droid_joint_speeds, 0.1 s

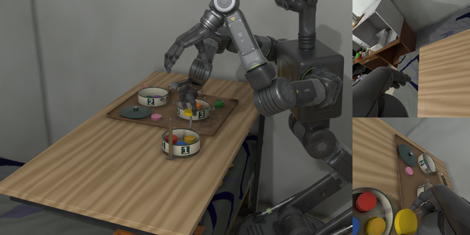R joints 113 -10 -104 67 93 -115 130, 481 32 158, -19 -9 -98, 44 -90 0, 28, tips 15 17 124, 15 75 125, 7 45 63, -10 43 56, -22 41 51. L joints 107 43 -41 83 65 -115 26, 525 320 423, 0 0 -100, -100 0 0, 96, tips 15 12 123, 21 -106 124, 4 -106 125, -13 -107 122, -28 -104 102. Torso joints 215. Base. Camera 672 1602 832, -8 -91 -41, -100 9 1

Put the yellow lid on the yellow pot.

[-0.57, 0.00, 0.09, -0.03, -0.53, 0.03, 0.11, 0.87, 0.000, 0.000, 0.000, 0.000, 0.000, 0.000, 0.000, 0.000, 0.000, 0.000, 0.000, 0.000, 0.000, 0.000, 0.000, -0.03, 0.02, 0.01, 0.02, 0.01, 0.01, 0.00, 0.00, 0.000, 0.000, 0.000, 0.000, 0.000, 0.000, 0.000, 0.000, 0.000, 0.000, 0.000, 0.000, 0.000, 0.000, 0.000, 0.006, 0.000, 0.000, 0.00]
